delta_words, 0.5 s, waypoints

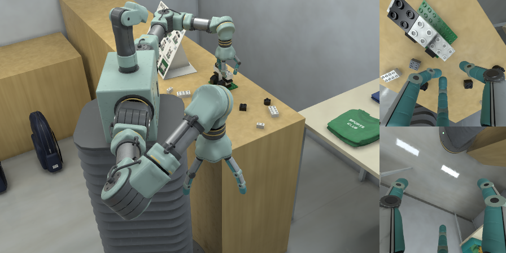R 26 757 792, 0 100 0, 88 0 48, 142, tips 0 -82 147, 71 41 147, -71 41 147. L 121 985 1740, 1 100 0, 97 -1 23, 29, tips 0 46 146, 10 -6 146, -10 -5 146. Base. Camera 2048, -3 59 80, 100 5 0

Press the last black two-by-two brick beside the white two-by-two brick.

R right 0 L right 52 down 63 near 135 cw 24 tipleft 1 open 1t500500500i500500500m500500500 B500500500
